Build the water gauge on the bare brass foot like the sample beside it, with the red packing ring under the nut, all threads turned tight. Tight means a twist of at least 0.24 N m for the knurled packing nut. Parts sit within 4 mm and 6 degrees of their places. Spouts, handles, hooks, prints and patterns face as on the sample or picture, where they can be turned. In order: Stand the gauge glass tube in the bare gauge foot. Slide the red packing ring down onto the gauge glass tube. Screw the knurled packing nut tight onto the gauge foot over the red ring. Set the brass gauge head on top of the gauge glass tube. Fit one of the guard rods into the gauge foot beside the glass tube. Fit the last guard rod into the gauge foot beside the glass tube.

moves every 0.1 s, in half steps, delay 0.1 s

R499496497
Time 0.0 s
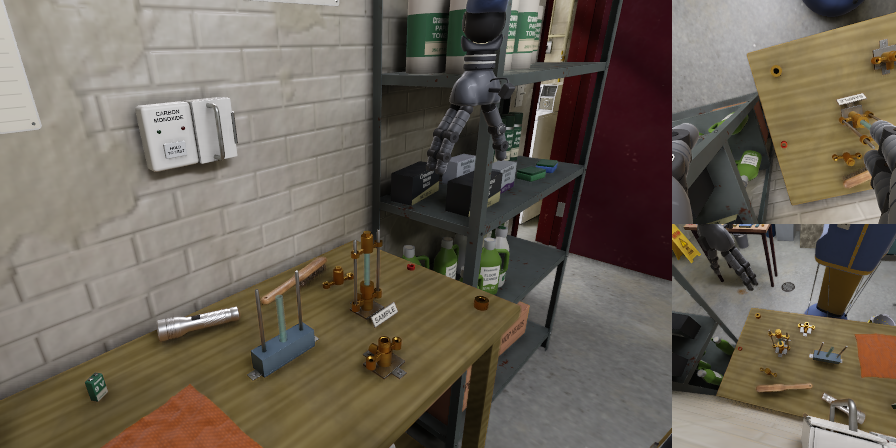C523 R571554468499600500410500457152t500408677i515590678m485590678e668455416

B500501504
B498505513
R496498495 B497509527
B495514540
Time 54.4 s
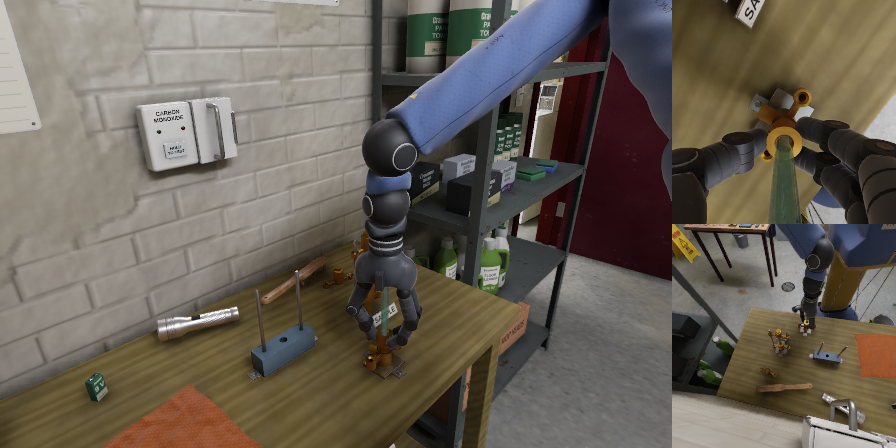C523 R519625410500600500587500450021t500475676i515520677m485518678e607476424

R504502498500600500500
R504502498500600500500
R504502498501600498500
R504502498501598498500
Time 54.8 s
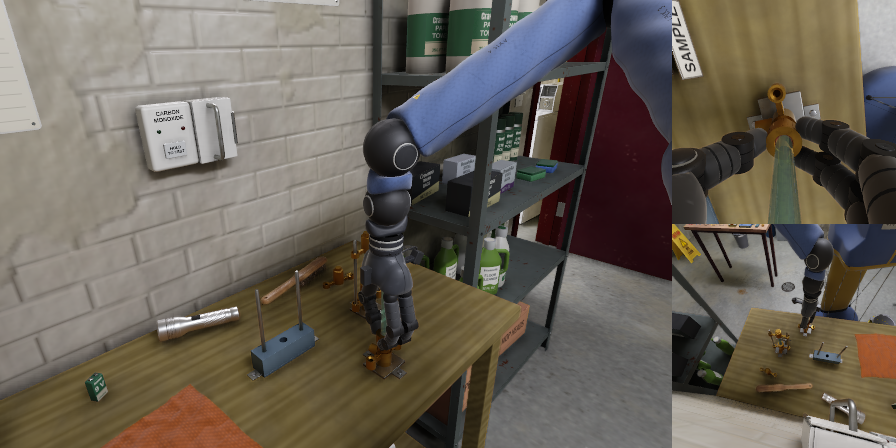C523 R519625411499600500532500405021t500475676i515520677m485518678e609479426

R505502496501600498500
R505502496500598500500
R505502496500596500500
R505502496500598500500
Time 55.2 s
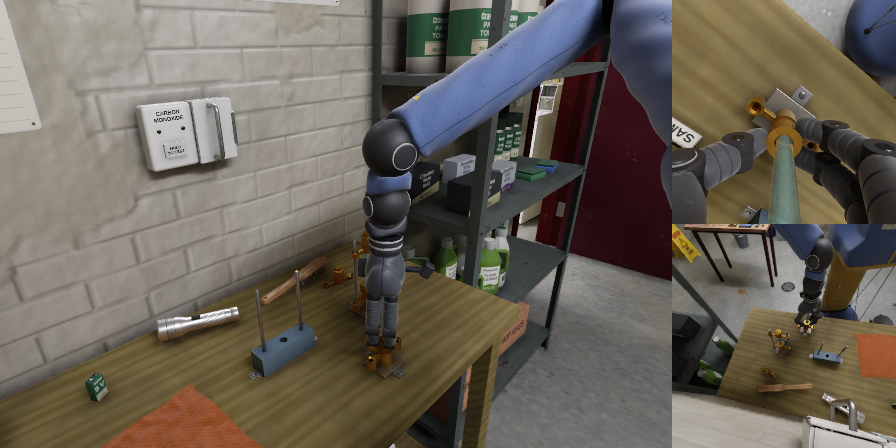C523 R519625411499600500461500408021t500475676i515520677m485518678e611482427

R506502494500600500500
R504502493498600499500
R504502493499598497500
R504502493501598498500
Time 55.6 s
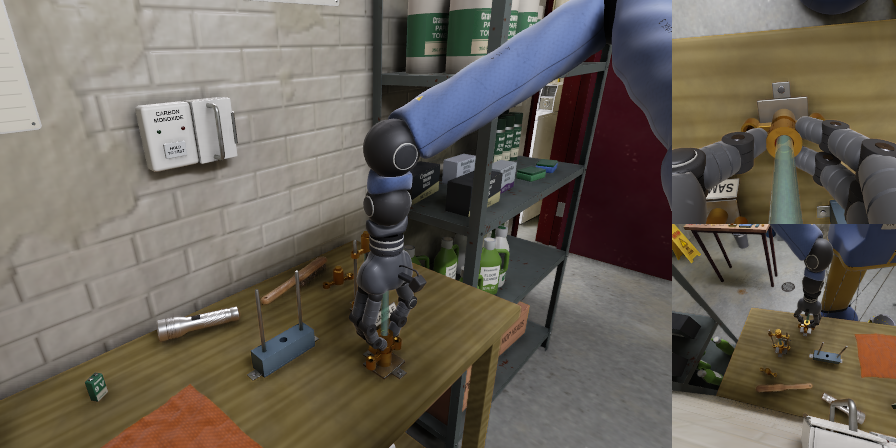C523 R519625411500600500409500458021t500475676i515520677m485518678e612485428

R504502493500598500500
R504502493500598500500
R503502495500598500500
R501502494500598500500t500504499i500496499m500497499
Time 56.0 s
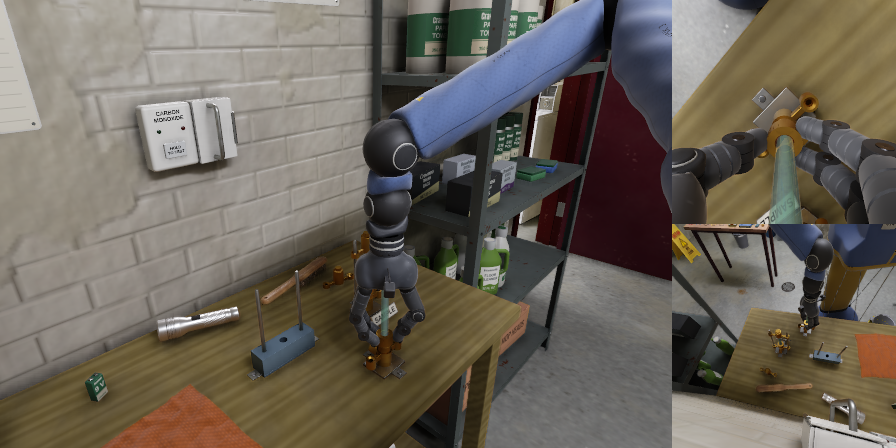C523 R519625411500600501404499529021t500475676i515520677m485518678e613487428

R501502494500598500500t500499500i500499500m500500501
R501502494500586500500t500498500i500501500m500502500
R501502494500564500500t500497500i500503500m500503500
R500500496500524500500t500496500i500504500m500504500
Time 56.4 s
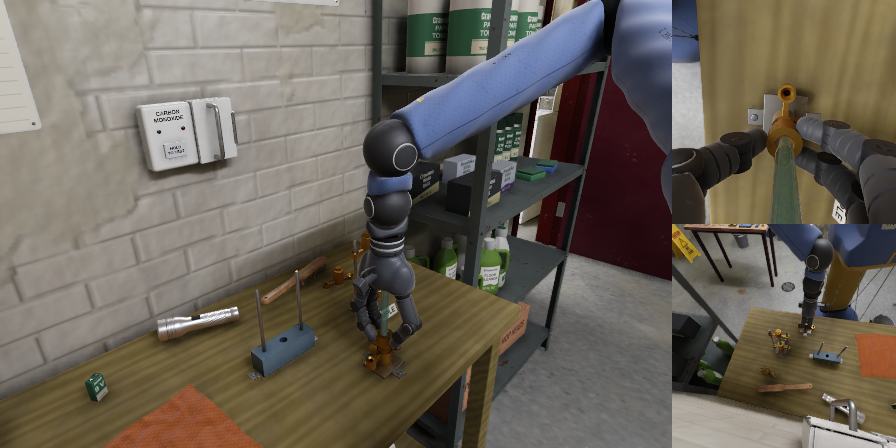C523 R519625411499600500438499578026t500473676i515521677m485520678e614489429

R502500497500476500500t500495500i500507500m500508500
R502498497500436500500t500498500i500506500m500509499
R500496496500414500500m500506499
R499494497500406500500m500502500
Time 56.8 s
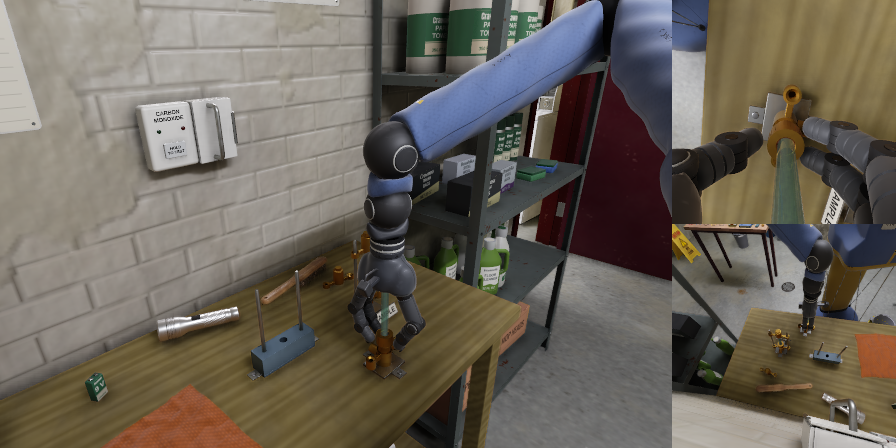C523 R519626410499600500413499550036t500469676i515528678m485528677e613488429

R499496497500404500500
R501498498500404500500
R502498497500404500500
R501496498500402500500
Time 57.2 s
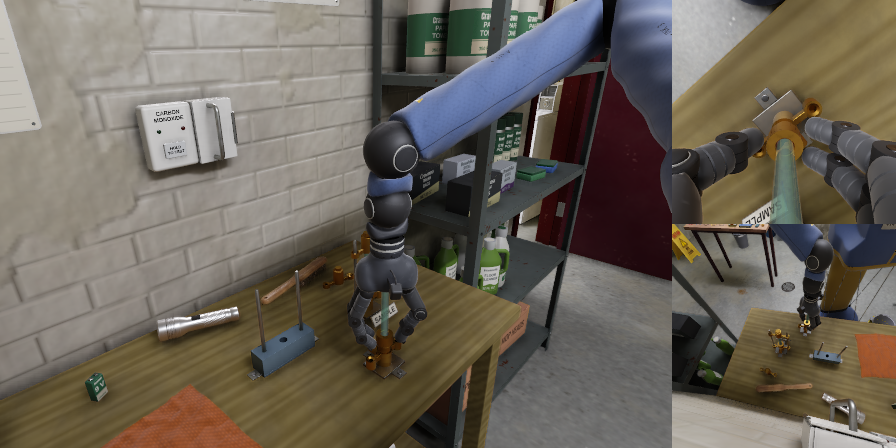C523 R519626410499600500402499480036t500470676i515529678m485529678e612486428

R499496497500402500500
R499498497500404500500
R501498498500404500500
R501498498500402500500
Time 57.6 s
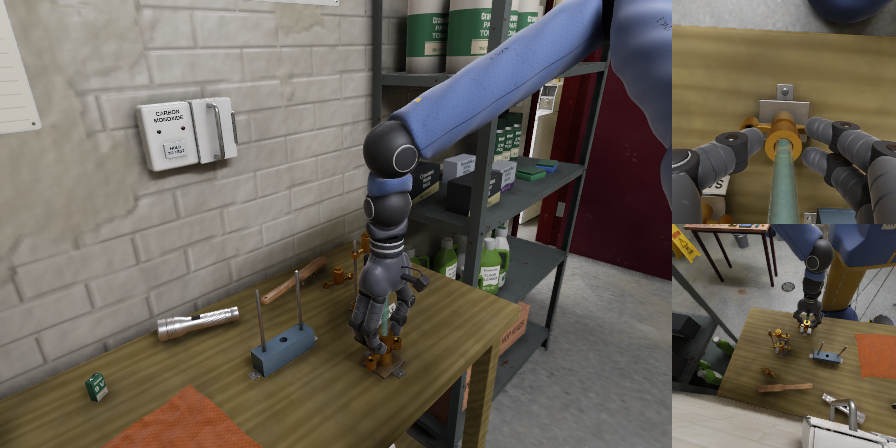C523 R519626411500600500440500420036t500470676i515529678m485528678e611483427

R500496496500404500500
R500496496500402500500
R501496498500404500500
R501496498500404500500
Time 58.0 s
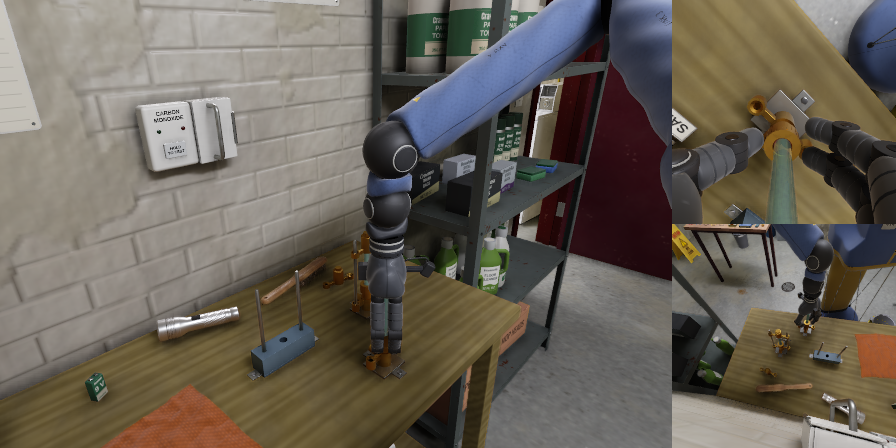C523 R519625410500600500508500400036t500470676i515529678m485528678e609480426

R501498498500404500500
R499498497500404500500
R499496497500404500500
R502496497500404500500e494488494
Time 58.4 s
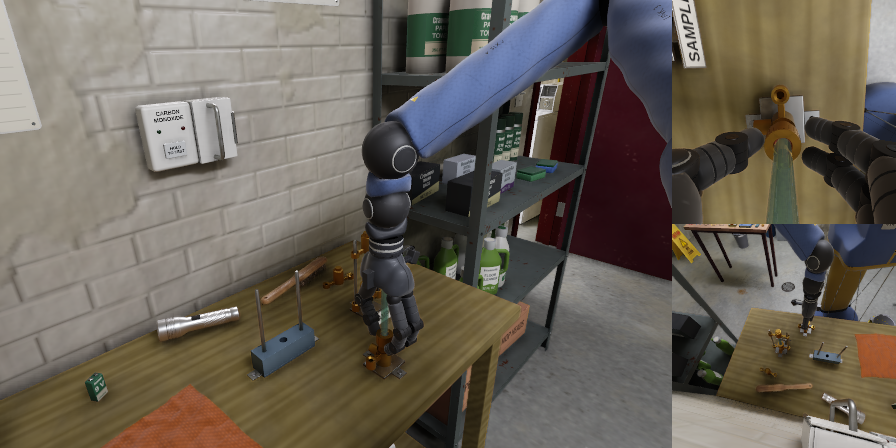C523 R519625411500600500572500431036t500470676i515529678m485528678e607477425

R502498497497404501500
R500498496497404501500
R501496498500402500500
R501496498502404501500
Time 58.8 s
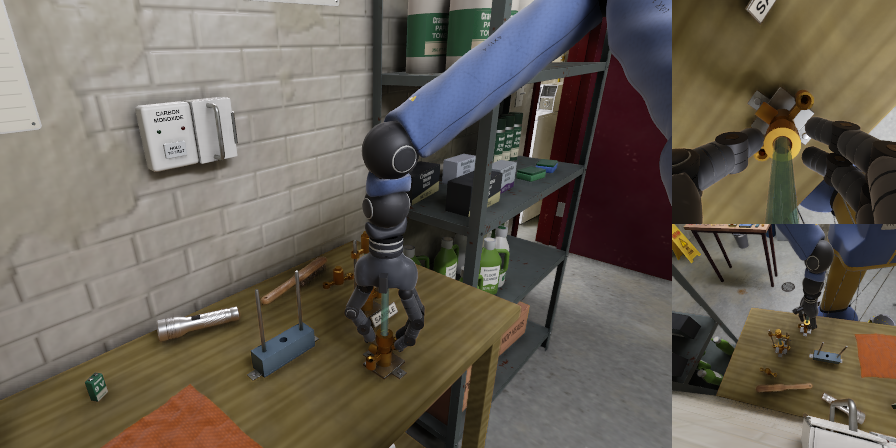C523 R519625411501600500600499506036t500470676i515529678m485528678e605474424

R499496497499404502500
R499498497500404500500
R501498498500404500500
R502496497500402500500e491486495
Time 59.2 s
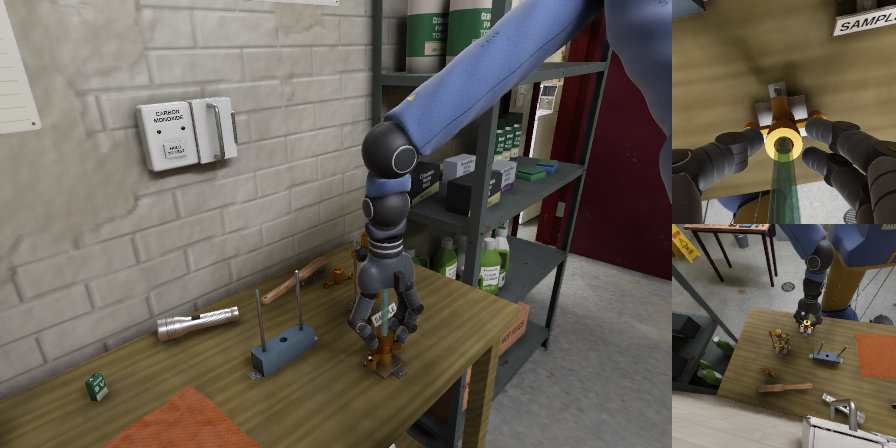C523 R519626411501600500578499563036t500470676i515529678m485528678e603471423

R502496497499402502500t500502500i500499500m500498500
R500496496500404500500t500504500i500496500m500495500
R501498498500404500500t500504500
R499498497500416500500t500504500i500496500m500495500
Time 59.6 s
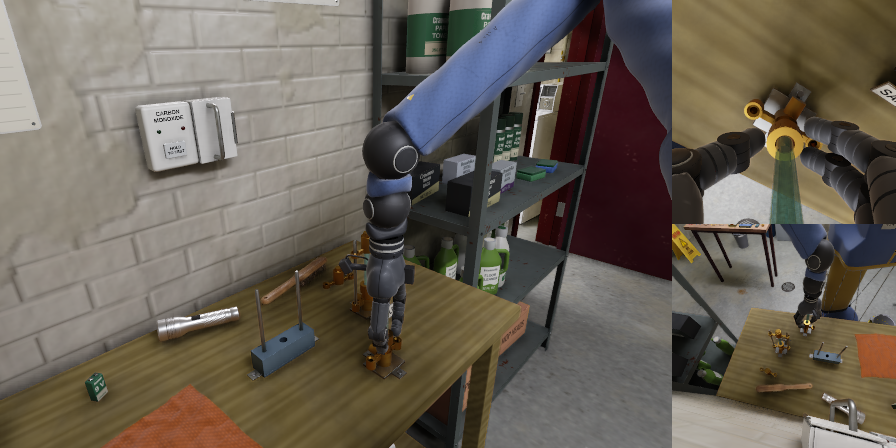C523 R519625410500600501516499599030t500473676i515526678m485525678e601468421

R501496498498440499500t500504500i500496500m500495500
R502496497500466500500t500504500m500495500
Rt500499500i500496500m500495500
R501498498500498500500i500500501m500499500
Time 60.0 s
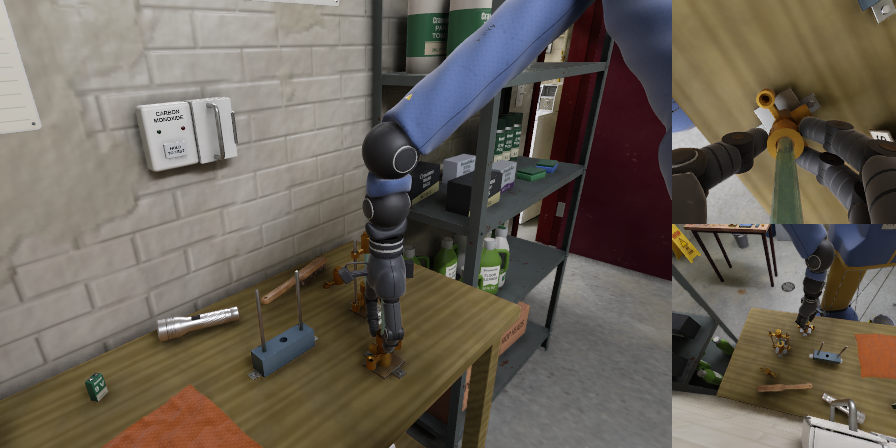C523 R519625410500600501486499599025t500475677i515523678m485521678e600467421

Rt500504499i500498500m500498499
Rt500509497i500496498m500496498
R500496496500516500500t500512497i500494498m500494498
R499496497500546500500i500494498m500494498
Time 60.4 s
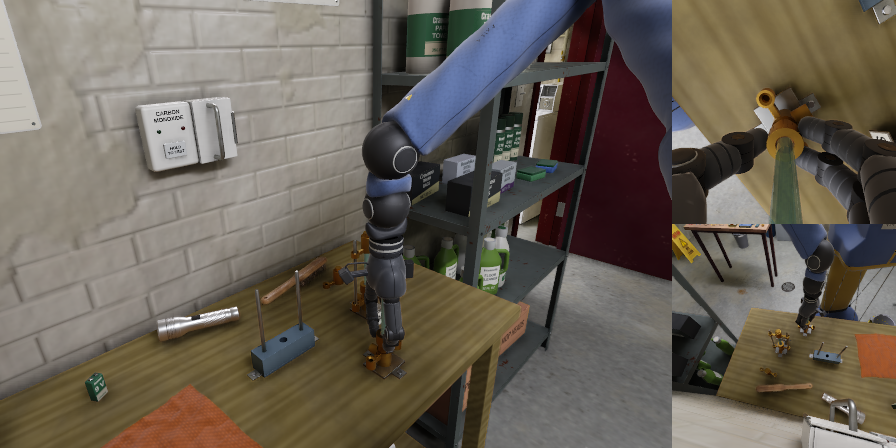C523 R519625410500600500490500600023t500476676i515522678m485520678e600467421

R501496498500572500500i500494498m500493498
R501496498502588501500e510514506
R501498498503594499500
R501496498501596498500
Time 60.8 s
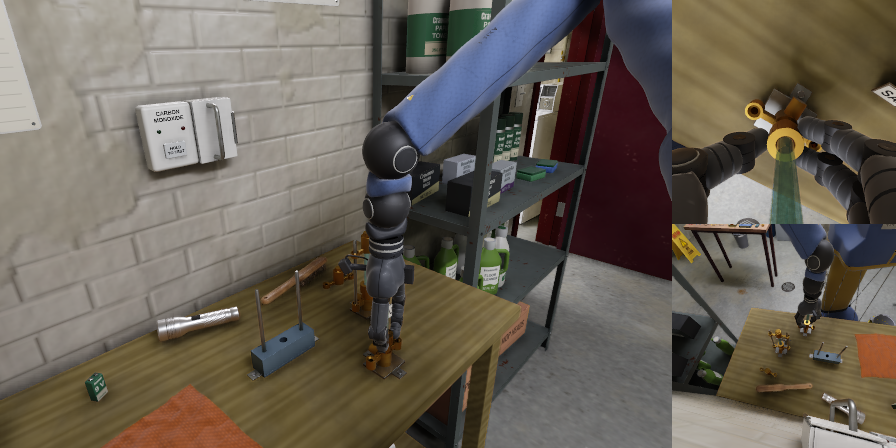C523 R519626410500600500549500587022t500476677i515522678m485519678e601469422

R501496498500598500500
R503498499502598501500
R503496499503596499500
R504496498501596498500
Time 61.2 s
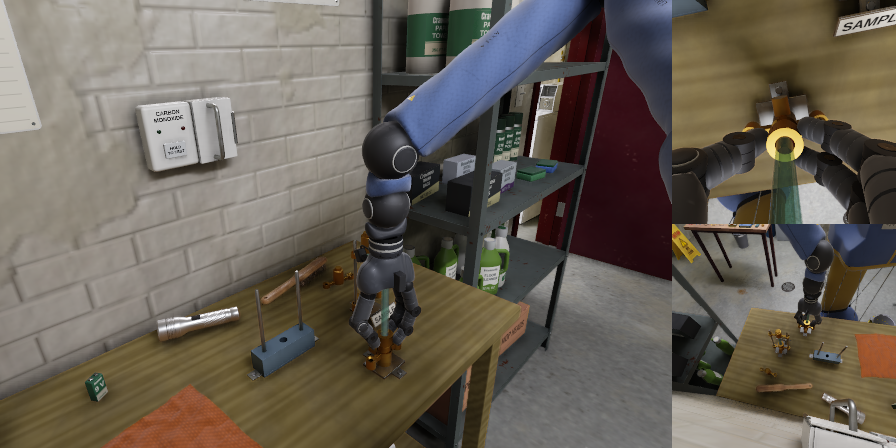C523 R519625410500600500595500533022t500475677i515521677m485519678e604473423

R504498498501596498500
R504498498501598498500
R504496498501596498500
R504498498501598498500
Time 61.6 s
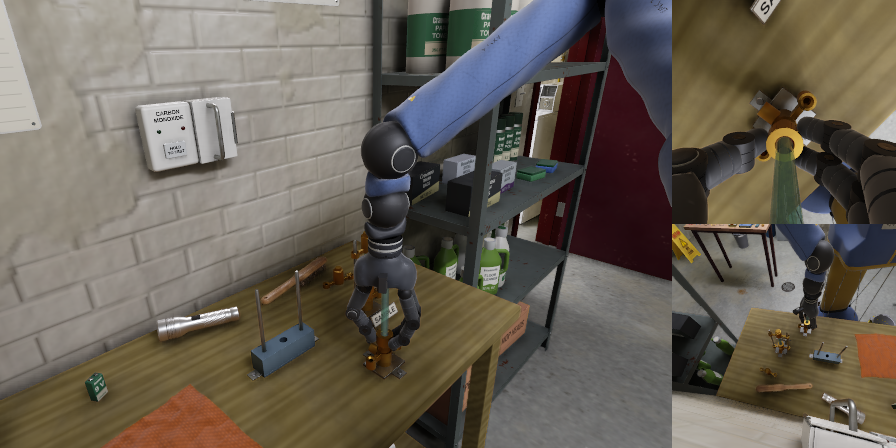C523 R519626411500600499593500462022t500475677i515521677m485519678e606476425

R504498498501598498500
R505498496501596498500
R505498496501598498500
R505498496501598498500
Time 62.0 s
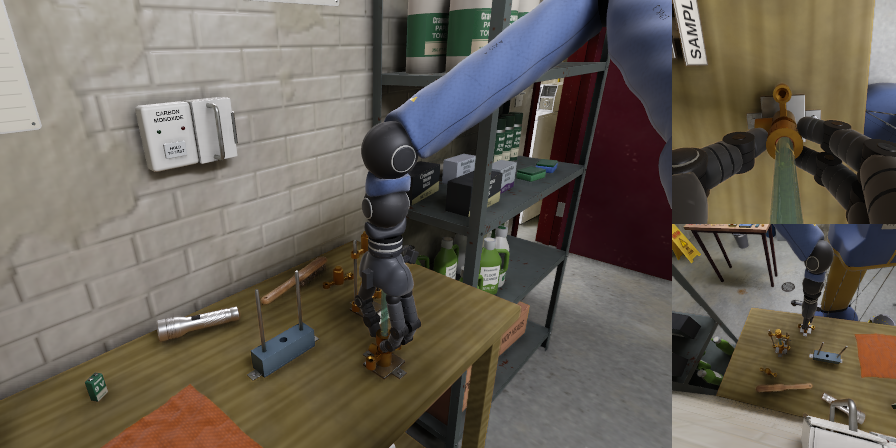C523 R519626411500600499544500410022t500475677i515521677m485519678e608479426

R505498496500596500500
R505498496500596500500
R505498496501598498500
R503498495501598498500
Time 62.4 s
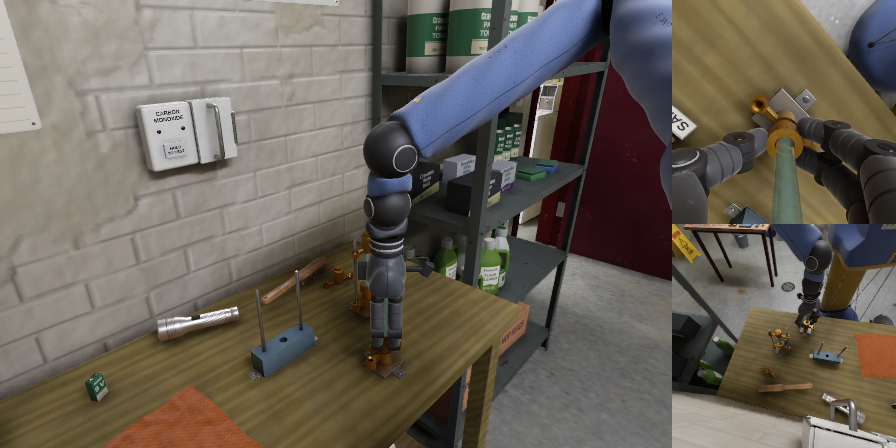C523 R519626411499600500474500403022t500475677i515521677m485519678e610482427

R503498495501598498500
R504498493500598500500
R504498493500598500500
R503498495500598500500
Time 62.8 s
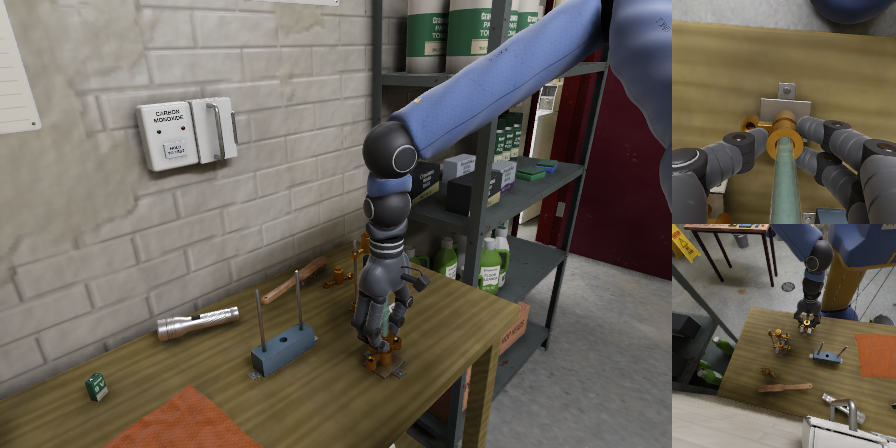C523 R519626411499600500416500446022t500476677i515521677m485519678e612485428

R501498494500596500500
R501496494500596500500
R501498494500596500500
R501498494500596500500t500508497i500496499m500495498
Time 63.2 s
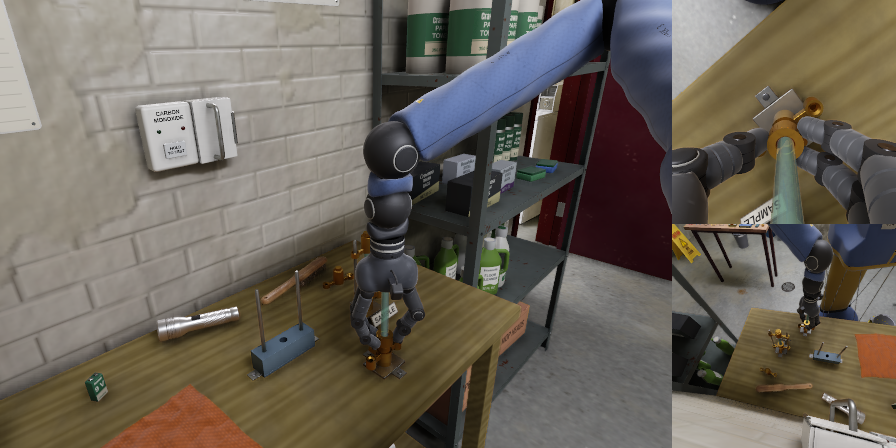C523 R519626411499600501403499523022t500476677i515521677m485520678e613488428

R500496496500598500500t500503499i500498499m500498499
R498498495500596500500t500499500i500501500m500501500
R498498495500582500500t500498500i500502500m500502500
R499496497500558500500t500496500i500503500m500503500
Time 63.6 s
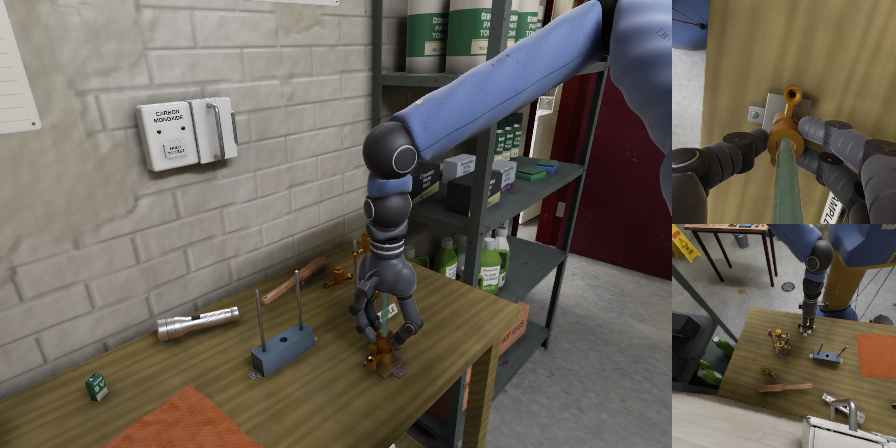C523 R519626410500600500432500573025t500474677i515522677m485522678e613489429

R501496498500514500500t500496500i500505500m500503500
R502498497500462500500t500495500m500506500
R502498497500428500500t500498500i500503500
R501496498500410500500
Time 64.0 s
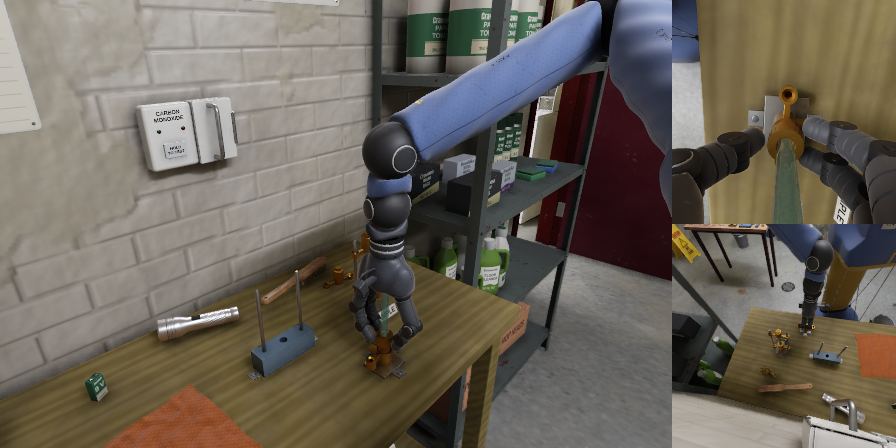C523 R519626410500600500420500560035t500470677i515527678m485527678e613489429

R499496497500404500500i500501501
R499498497500404500500
R501498498500404500500
R501496498500404500500
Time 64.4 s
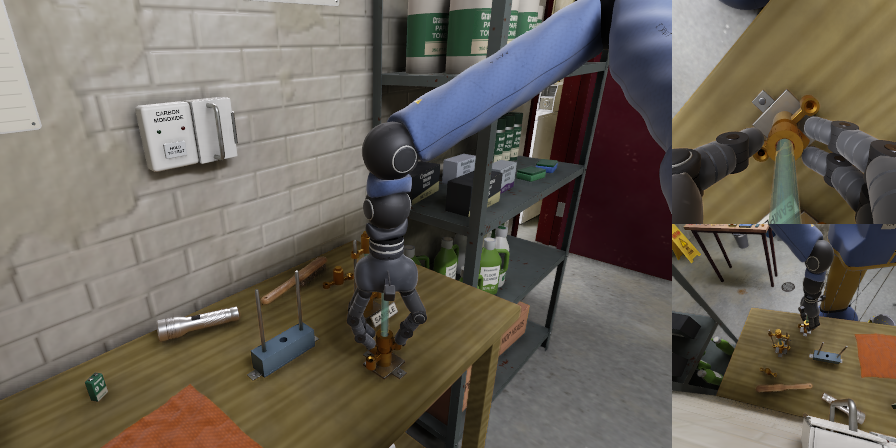C523 R519626411500600500401500484036t500470677i515528678m485529678e612486428

R502496497500402500500
R500496496500402500500
R499498497500404500500
R501498498498404499500
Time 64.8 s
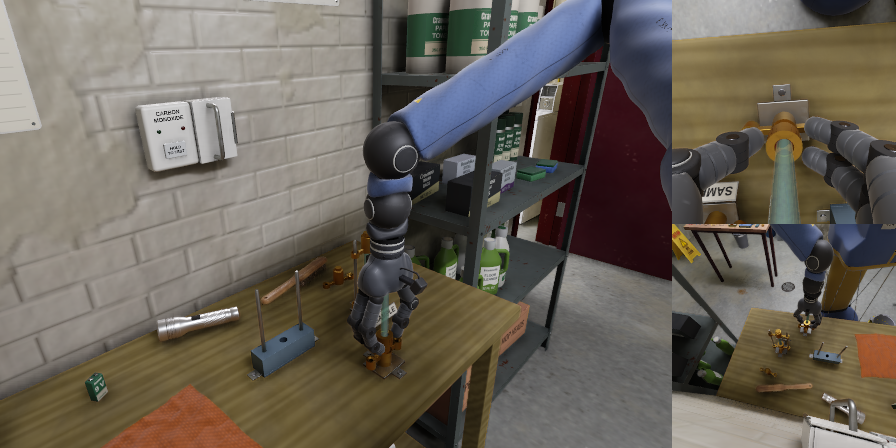C523 R519626410500600500430500429036t500470677i515528678m485529678e611484427

R501498498498402499500
R499496497500402500500
R499496497499404502500
R502496497499402502500
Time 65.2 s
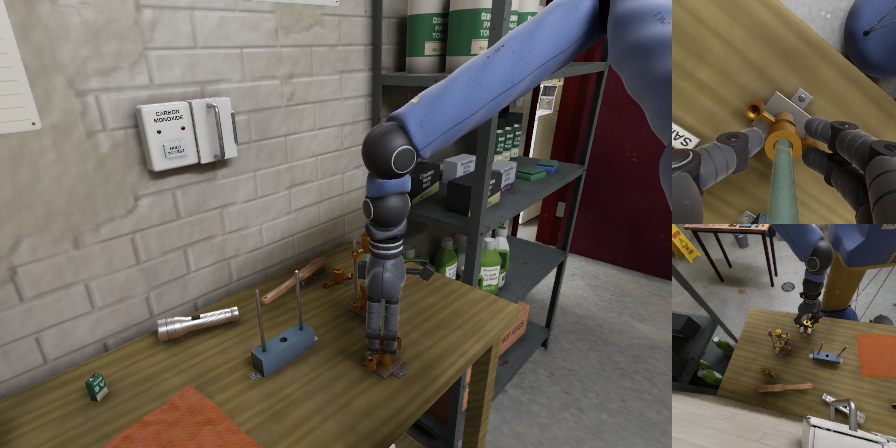C523 R519626410500600499495499400036t500470677i515528678m485529678e609481427

R502498497500404500500
R501498498500404500500
R499496497500404500500
R499496497500402500500
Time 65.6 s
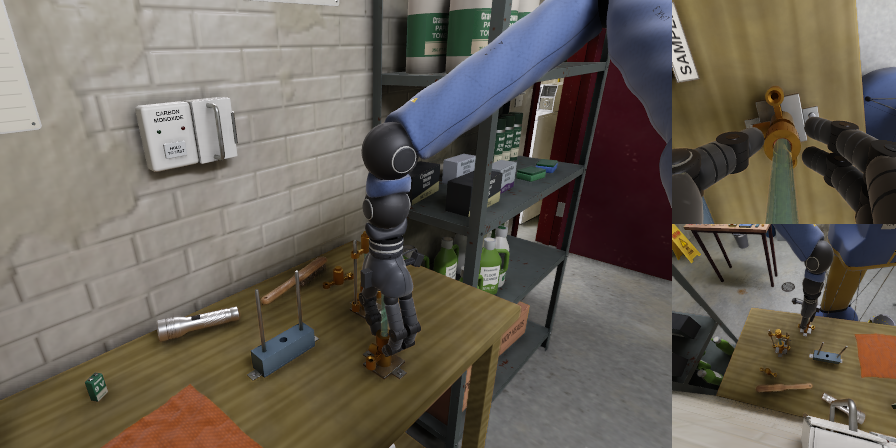C523 R519626410500600500569499428036t500470677i515528678m485529678e607478426

R501496498499402502500
R501498498499402502500
R502498497500404500500
R500496496500404500500e488484493
